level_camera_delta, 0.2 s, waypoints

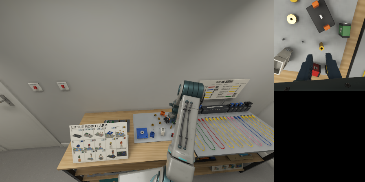R 341 739 552, 0 100 0, 95 0 30, 25. Base. Camera 858, 0 57 82, 100 0 0

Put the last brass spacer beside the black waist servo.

R507526499500500500500 B500500499
